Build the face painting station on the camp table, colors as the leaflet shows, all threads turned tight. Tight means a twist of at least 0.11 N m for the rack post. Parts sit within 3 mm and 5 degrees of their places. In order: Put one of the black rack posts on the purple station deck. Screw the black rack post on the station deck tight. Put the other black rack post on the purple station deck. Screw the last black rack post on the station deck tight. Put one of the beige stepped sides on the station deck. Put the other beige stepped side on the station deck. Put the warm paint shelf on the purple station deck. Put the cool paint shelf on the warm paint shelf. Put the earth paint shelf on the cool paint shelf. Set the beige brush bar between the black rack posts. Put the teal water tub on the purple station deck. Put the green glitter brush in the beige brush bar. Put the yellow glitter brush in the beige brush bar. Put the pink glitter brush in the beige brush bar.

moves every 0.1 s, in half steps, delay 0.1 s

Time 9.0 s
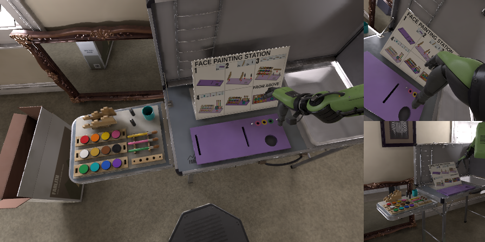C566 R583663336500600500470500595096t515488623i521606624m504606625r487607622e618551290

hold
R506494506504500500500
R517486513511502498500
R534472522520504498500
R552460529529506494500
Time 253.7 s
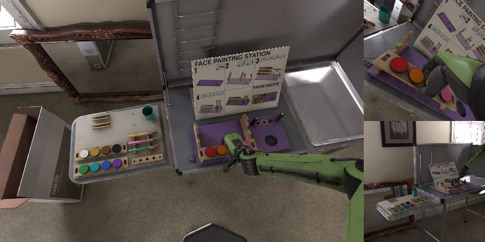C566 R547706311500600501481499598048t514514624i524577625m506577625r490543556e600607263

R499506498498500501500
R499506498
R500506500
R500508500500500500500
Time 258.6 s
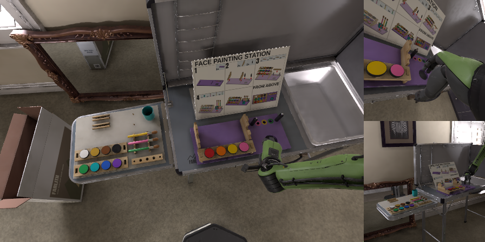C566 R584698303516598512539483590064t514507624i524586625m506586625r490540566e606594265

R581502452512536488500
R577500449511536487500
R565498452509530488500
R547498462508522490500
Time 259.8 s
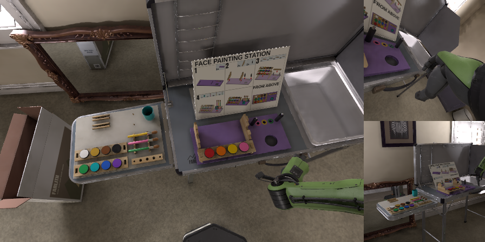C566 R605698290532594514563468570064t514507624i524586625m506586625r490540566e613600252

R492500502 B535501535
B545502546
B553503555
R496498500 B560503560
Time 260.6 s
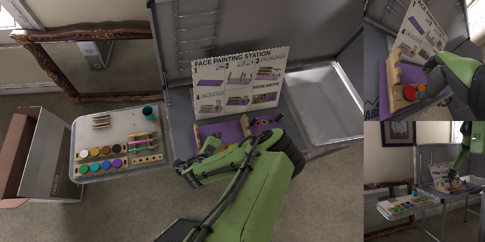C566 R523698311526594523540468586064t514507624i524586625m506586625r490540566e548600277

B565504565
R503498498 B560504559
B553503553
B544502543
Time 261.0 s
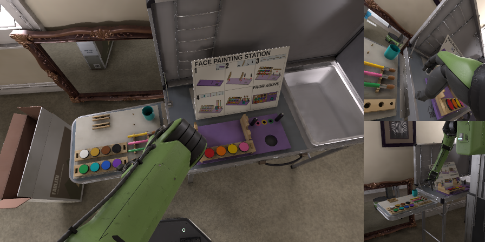C566 R470698312522594527523468592064t514507624i524586625m506586625r490540566e501600282

B533501532
B523501522
R509498499 B511501511
B503501510
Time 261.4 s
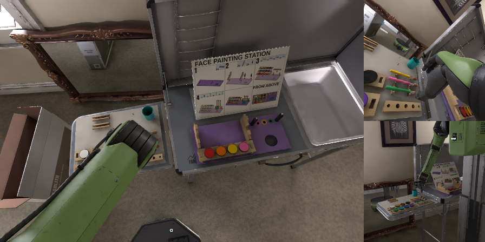C566 R446698308520594529515468593064t514507624i524586625m506586625r490540566e475600282

R508500502 B499501522
R501500502 B499501542
R495500499 B500501558
R491500496 B500501566
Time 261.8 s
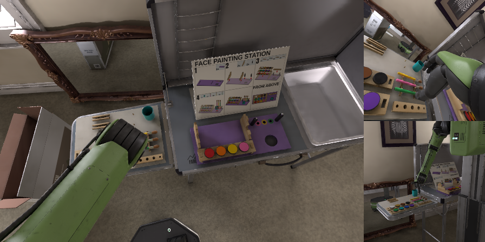C566 R437698307516594530508468594064t514507624i524586625m506586625r490540566e468600282

B500501568
B500501564
B500501554
B499501539
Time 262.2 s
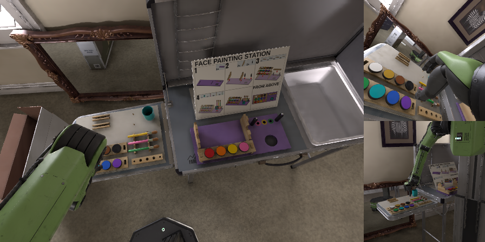C566 R411698298511594533490468594064t514507624i524586625m506586625r490540566e446600280

R501500502 B499501520
hold
R505500501
hold
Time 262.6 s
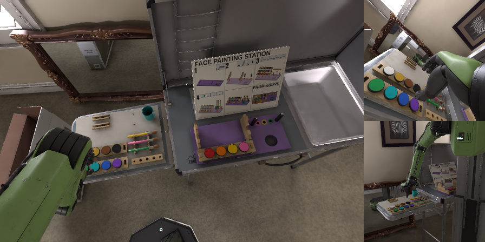C566 R404698295509594534485468594064t514507624i524586625m506586625r490540566e438600278

hold
hold
R497514502494500501500t501501500 B500500500
R496532505488498503500
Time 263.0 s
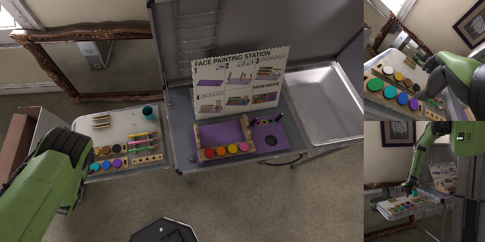C566 R405698295509594533486468594064t514507624i524586625m506586625r490540566e439600278

R492554507478496506500
R491568508470494508500
R490570506467494511500
R493566504468494512500
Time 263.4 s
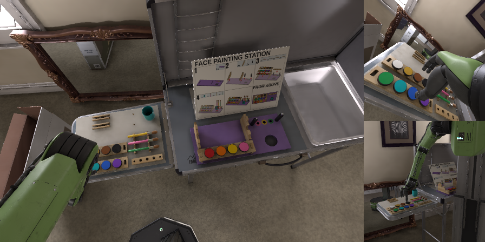C566 R403710296504598517484484597064t515507624i524586625m506586625r490540566e441603276

R494550501474496511500
R498532501481496507500
R497514499
hold
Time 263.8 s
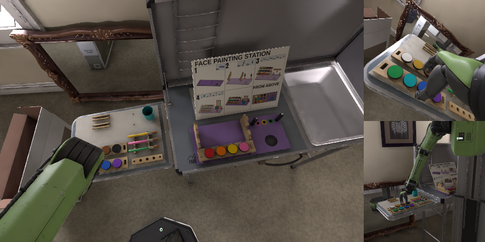C566 R402719296497600500481499598064t515507624i524586625m506586625r490540566e443607274

hold
hold
R499508503
R499520503
R499532503501502497500
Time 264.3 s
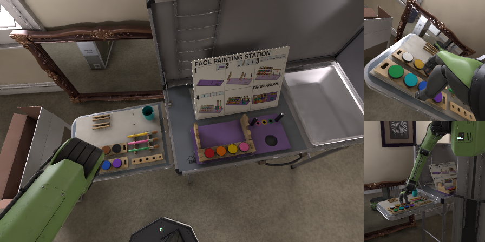C566 R402720296497600500481499598064t515507624i524586625m506586625r490540566e443608274

R498538501500502496500
R500538500
R499530498
R499518498499500498500
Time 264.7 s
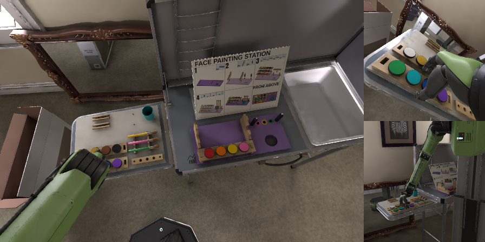C566 R402728296500600500482500598064t515507624i524586625m506586625r490540566e443616269

R499510498
R500506500
hold
hold
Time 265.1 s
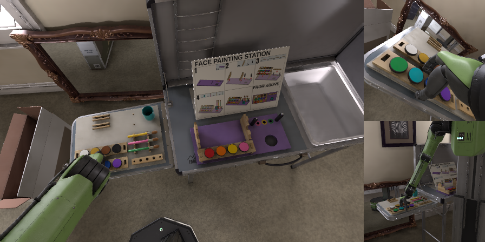C566 R401730296500600500482500598063t515507624i524586625m506585625r490540566e443619267

Rt500505500i500496500m500496500
Rt500506500i500495500m500495500
Rt500506500i500495500
R502500499t500505500i500495500m500495500
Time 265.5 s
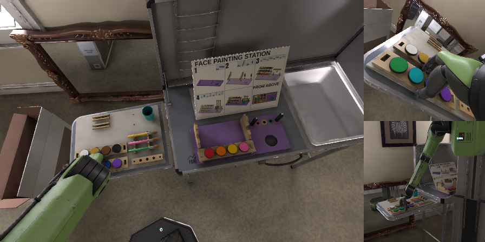C566 R401730296500600500482500598055t515512624i524582625m506581625r490540566e443619267

Rt500499500i500495500m500495500
Ri500495500m500499500
Rt500504500i500499500m500499500
Rt500515499i500496500m500496499r500500498
Rt501524497i499492499m500491498r500500497
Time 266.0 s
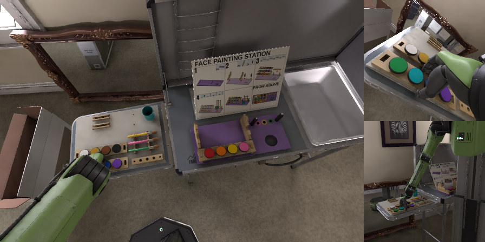C566 R401730296500600500482501598052t515512624i524578625m506578625r490540566e443619267

Rt501524495i499490498m500489497
Rt502524495i499488498m499487497r500500497
R500496500i499487498r500500497
R500492500
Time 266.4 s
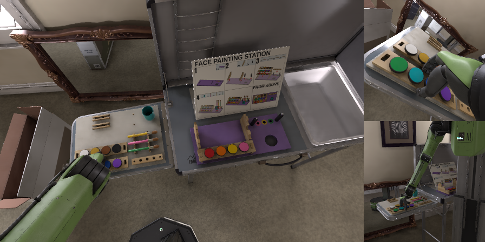C566 R402730296500600499482501598048t515516624i524578625m507578625r490540563e443619267

R501482502501500502500r500501497
R501472502
R501462502502498503500
R500458500t501524495i499488498r500501497
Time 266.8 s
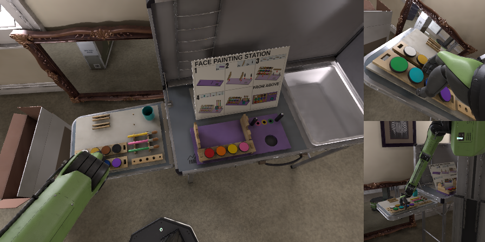C566 R402727297499600500482500598048t516515624i524578625m506578625r490541559e443615269

R501462497499500503500
R502472496499500503500
R502486499
R502494499
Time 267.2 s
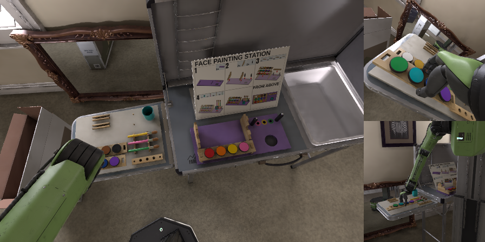C566 R401720296497600500481499598048t516515624i524578625m506578625r490542556e443608274

hold
hold
R497484499500498500500
R491470493501496502500
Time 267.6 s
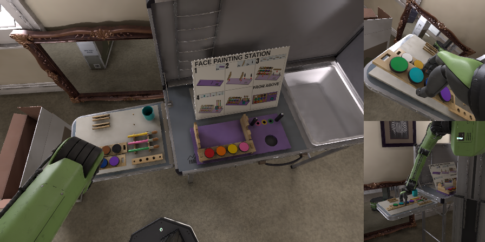C566 R402719296497600500481499598048t515515624i524578625m506578625r490542556e443607274

R475468473498490501500
R456480449496484500500
R436496431494480501500
R423506422494476501500
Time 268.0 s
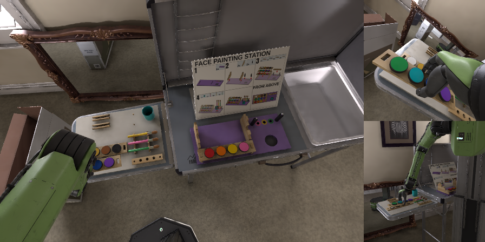C566 R397714291496600499475500597048t515515624i524578625m506578625r490542556e439602277

R419508418494474501500
R417504419494472501500
R417500419494472501500
R417494419497472502500
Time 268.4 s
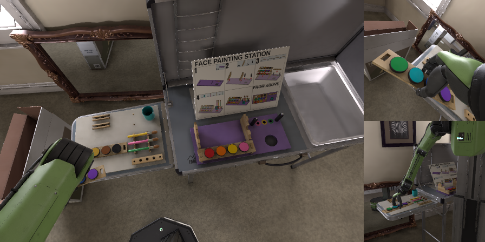C566 R380715275496600494458504591048t515515624i524578625m506578625r490542556e436609274

R417488419498474504500
R417484419498474504500
R418478421499472505500
R417474424499472505500
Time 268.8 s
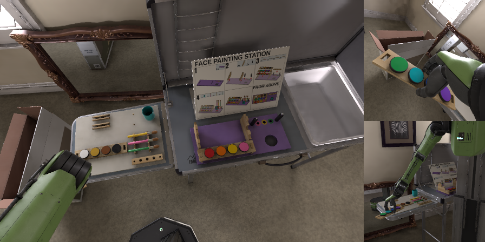C566 R363714258496600491441505581048t515515624i524578625m506578625r490542556e431618268

R419468423500472507500
R419464423501472506500
R420458424502472508500
R421454426502474508500
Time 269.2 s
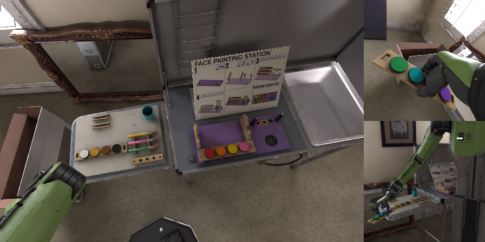C566 R346708242494599491426502567048t515515624i524578625m506578625r490542556e425624263

R425450428503474510500
R425444428504474511500
R430440433506474510500
R433440435506476510500
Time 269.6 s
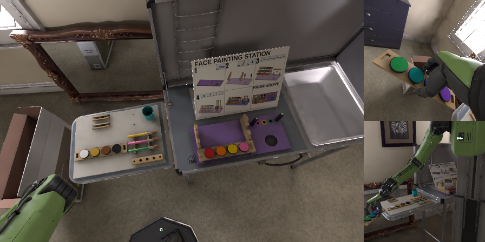C566 R330698228489599492415495552048t515515624i524578625m506578625r490542556e418630256

R449450449505480509500
R465464465504486507500
R484480484
R494492494
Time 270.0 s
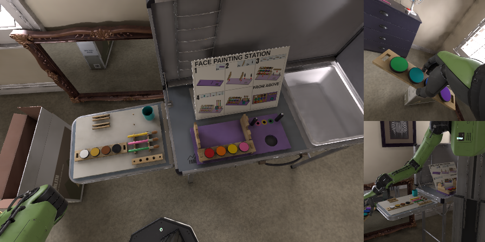C566 R319688217484599494409488539048t515515624i524578625m506578625r490542556e412633250

hold
hold
hold
B496500496
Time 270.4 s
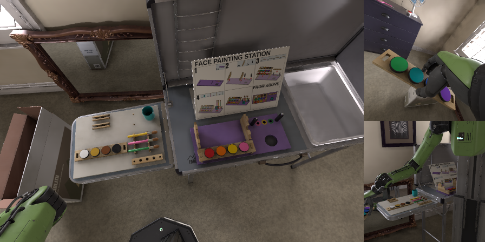C566 R318687216484599494408487538048t515515624i524578625m506578625r490542556e411633250

B489500488
B480500479
R508496505 B471501471
B463501463
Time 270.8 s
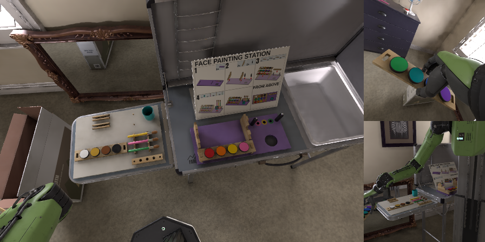C566 R322687222484599495410487541048t515515624i524578625m506578625r490542556e417633253

B455502456
R503496501 B449502450
B443503443
B438503437
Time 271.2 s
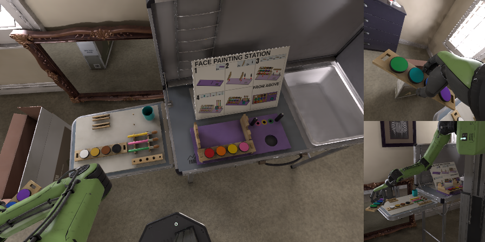C566 R346687248483599497415487552048t515515624i524578625m506578625r490542556e444633267

B433504432
R505496501 B430504429
B427505425
B426505424
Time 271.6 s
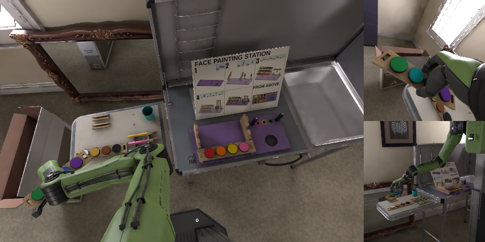C566 R388687281483599500427487567048t515515624i524578625m506578625r490542556e487633280

Rt500524495m500488497r500501500 B424505423
B426505426
B427505426
B430505429
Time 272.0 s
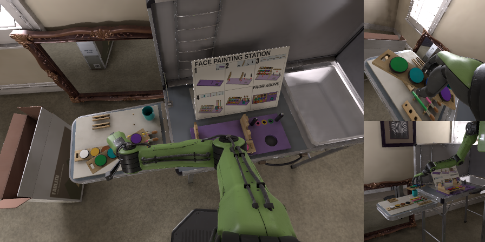C566 R443687307483598504443487581048t514515624i524578625m506578625r490543556e540633285

B433505433
B437504437
B443504444
R496498498 B449503449
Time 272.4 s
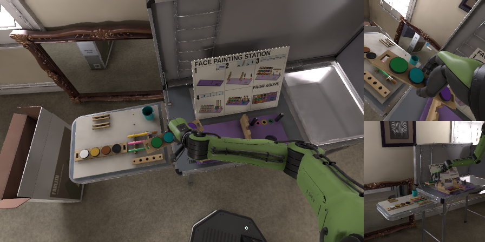C566 R496687320484598507461487591048t514515624i524578625m506578625r490543556e587633280

B456503456
B463502465
B472502473
R495500499t503524495 B480501481
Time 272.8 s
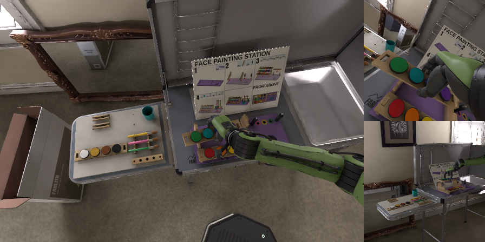C566 R534687323485598509473487595048t514515624i524578625m506578625r490543556e617633271

R493500500 B488501489
hold
hold
hold
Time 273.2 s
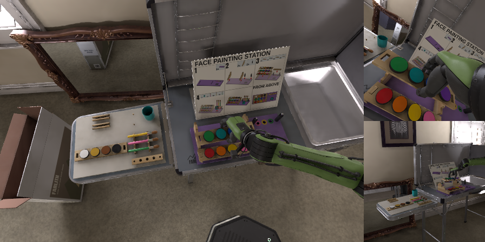C566 R544687322485598510476487596048t515515624i524578625m506578625r490543556e626633267

hold
hold
hold
hold
